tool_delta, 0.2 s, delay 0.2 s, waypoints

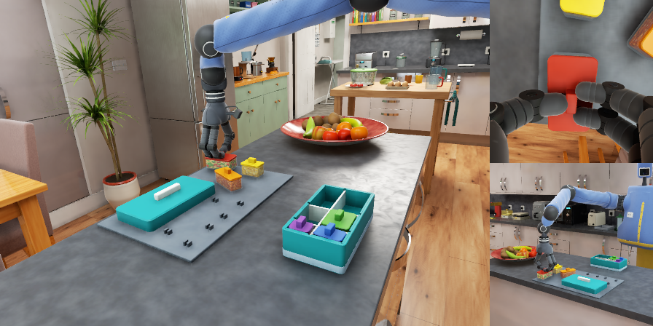R -99 331 993, -1 100 1, -49 1 -87, 6, tips 0 -15 157, 15 13 159, -15 13 160. Base. Camera 387, -2 34 94, 100 6 0

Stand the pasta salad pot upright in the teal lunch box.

R500500454500500500494t500512493i500489495m500488494 B500501500
